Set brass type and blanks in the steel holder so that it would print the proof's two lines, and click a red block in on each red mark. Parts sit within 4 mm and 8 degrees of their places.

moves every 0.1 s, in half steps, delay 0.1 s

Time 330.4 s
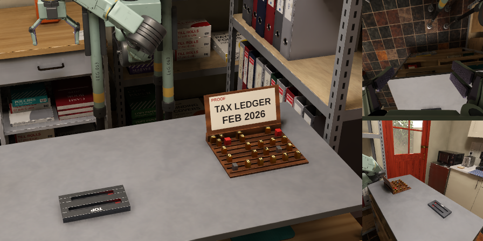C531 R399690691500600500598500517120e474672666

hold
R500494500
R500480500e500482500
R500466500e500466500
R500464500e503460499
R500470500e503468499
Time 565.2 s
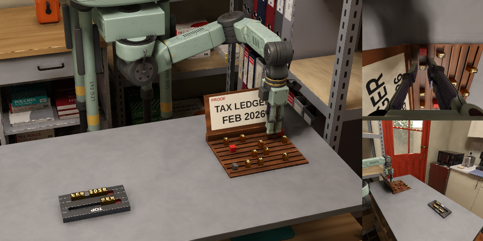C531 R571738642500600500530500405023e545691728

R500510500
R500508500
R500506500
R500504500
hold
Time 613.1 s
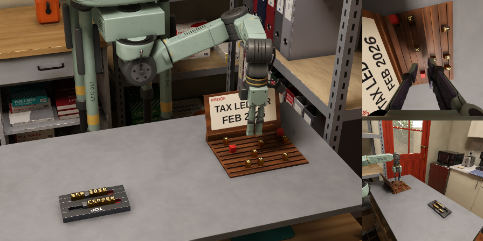C531 R556728624500600500516500401023e547681713

R524530515501484498500
R509526505
R504520500
R500512500
hold
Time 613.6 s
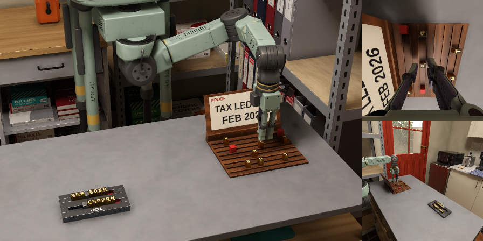C531 R563735628500600500530500405023e547684717

hold
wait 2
R500502500
R500506500
R500510500
R500510500
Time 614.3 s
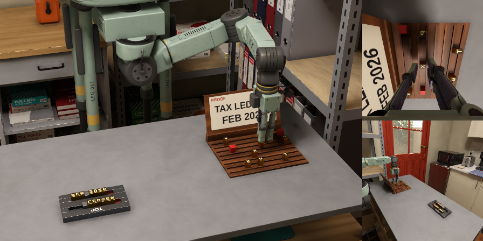C531 R563736628500600500530500405023e547684717

R500510500
R500510500
R500510500
R500510500
R500510500
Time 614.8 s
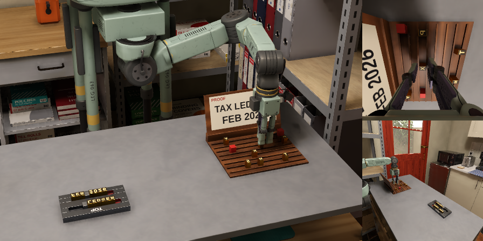C531 R563738628500600500530500405023e548686717

R500508500
hold
hold
R500500500500500500489
hold
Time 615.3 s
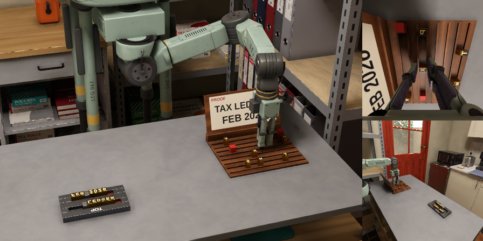C531 R563740628500600500530500405023e548686717

hold
hold
hold
hold
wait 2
R500482500
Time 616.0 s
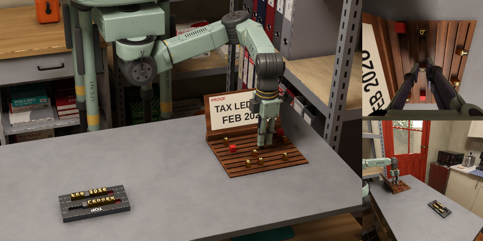C531 R563740628500600500530500405016e548686717

R498462499
R491450495500506500500
R481450489500514500500
R457456474500526500500
R434466459500538500500
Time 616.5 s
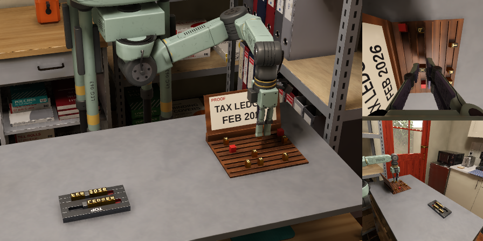C531 R561731627500600500525500403016e547682716

R418478450502546501500e508494449
R409482445502554501500e510500441
R407486446500560500500
R407486446499562502500
R404490442499566502500
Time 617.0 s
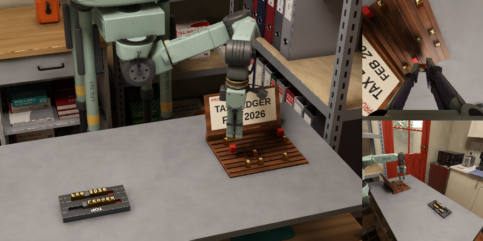C531 R537724613501600500476501403016e548680702

R406492443499568502500
R408494444500570500500
R411494446500568500500
R409496445499570502500
R411496446499570502500
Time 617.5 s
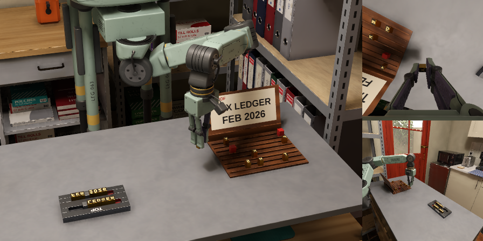C531 R512722598501600501423501436016e548680681

R411498446499570502500
R413500447500570500500e474516410
R411500446499570502500
R411500446499570502500
R413502447498570499500
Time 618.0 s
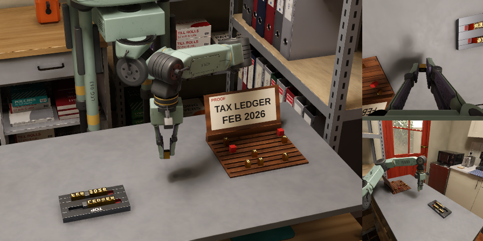C531 R489722583500600501400500496016e541683656

R408504447498572499500
R408504444499570502500
R408504444499568502500
R408508444499566502500e430498432
R406510443497564501500e424486439
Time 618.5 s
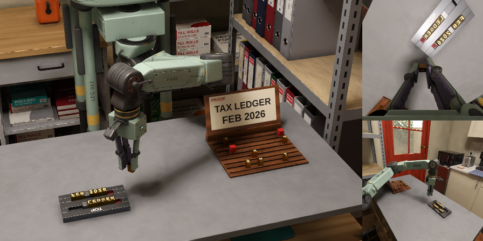C531 R464723569500600501418499558016e526685634

R406510443497562501500
R408512444497558501500
R416518449497550501500
R430520457497540501500
R445524467499530502500
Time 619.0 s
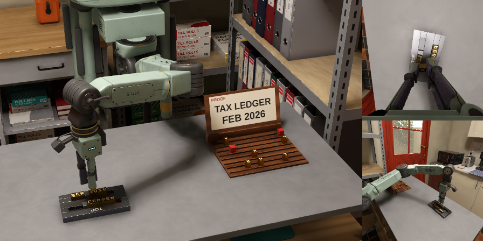C531 R440727554500600501458500591016e504685618

R466524479500520500500
R483522489500512500500
R494518494497506501500
R499512497
R502504501500500500500
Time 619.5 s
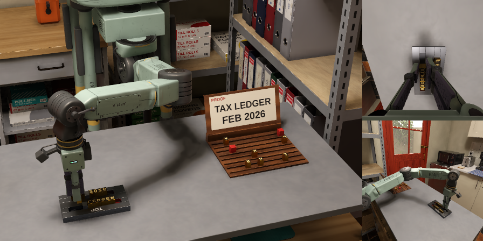C531 R434733550500600500471500596016e496689613

hold
R500498500
hold
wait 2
R500502500498500499500
R500504500497500498500
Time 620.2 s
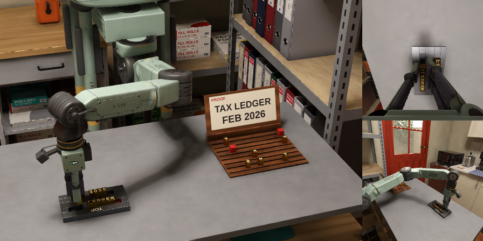C531 R434733550500600500471500596016e496689613

R499508502494500499500
R499510502494500499500
R499510502494500499500
R499510502494500499500
R501510503
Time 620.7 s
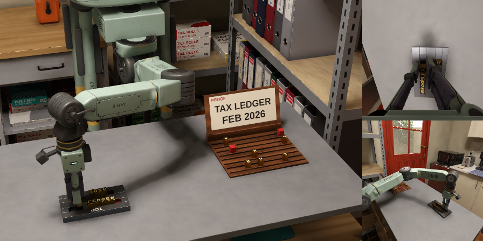C531 R433735550501600495471506596016e498689613

R502510501
R501510498
R500510500
R500510500
R500510500503500499500
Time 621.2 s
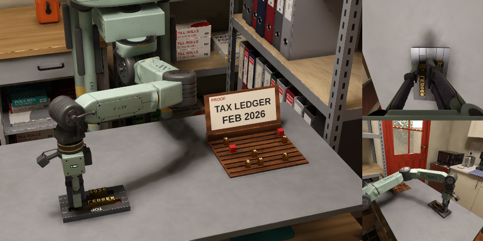C531 R433738551502600494471507596016e499690614

R501510498504500500500
R501508498503500502500
R503504499503500502500
hold
hold
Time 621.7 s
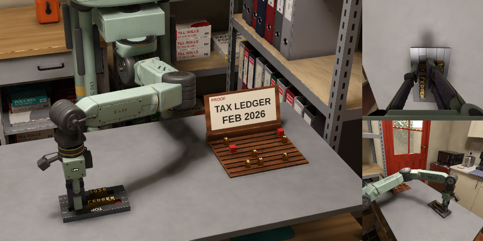C531 R434739550501600497471503596016e499691613

R500502500
hold
R500500500500500500510
R500500500500500500507
hold
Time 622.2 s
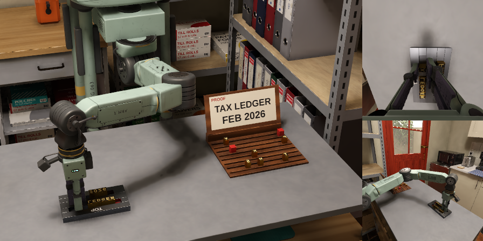C531 R434740550501600497471503596018e499692613

hold
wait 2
R502482501
R506464506
R523456520
R546460537
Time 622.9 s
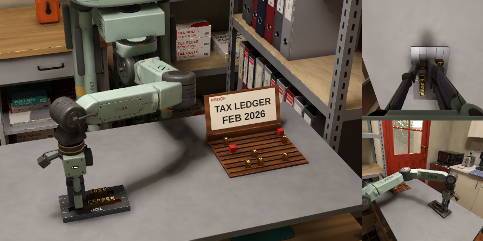C531 R434737550501600497471503596023e499690613

R568466551
R580474563
R586478568502498501500
R586482571
R591486571
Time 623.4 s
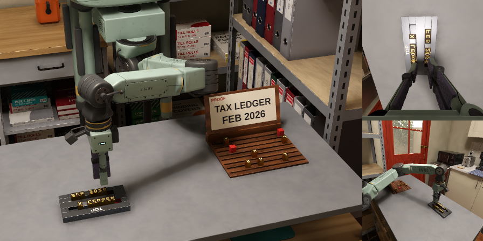C531 R452728565501600496471504596023e517686626

R589490570503500499500
R589492570e566482587
R588494572504500500500e561478596
R589494570e556496593
R589498570
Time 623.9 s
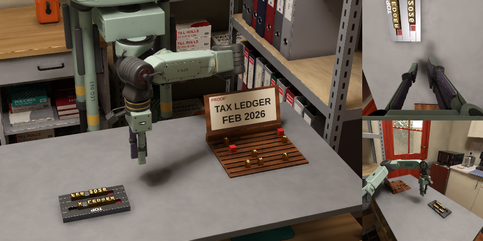C531 R475725584501600497470503595023e537683648

R589498570e544500602
R589498570503498499500e535486611
R589500570e529496608
R591502571e524510605
R589506570503500502500e513498612
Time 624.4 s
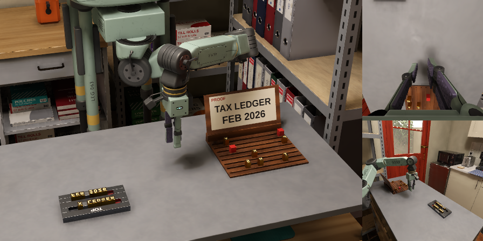C531 R499724602501600498470502595023e548683677

R588508572e505498610
R588510572e502510604
R589514570e492502605
R580518563503498499500e486496591
R568524554
